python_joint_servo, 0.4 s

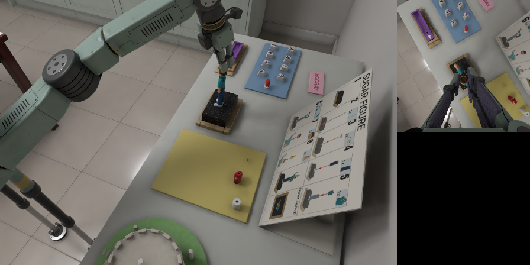R joints -75 110 79 35 93 97 -20, 621 608 229, 15 26 -96, 86 -51 0, 16. Torso joints 614. Base. Camera 820 -34 758, -25 56 -79, 92 38 -2
arm.servo_j([-1.316, 1.923, 1.375, 0.616, 1.631, 1.691, -0.354])
arm.gripper.move(0.016)
torso.move(0.614)
base.move(0.000, 0.000, 0.000)

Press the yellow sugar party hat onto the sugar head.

arm.servo_j([-1.330, 1.913, 1.374, 0.642, 1.630, 1.685, -0.365])
arm.gripper.move(0.000)
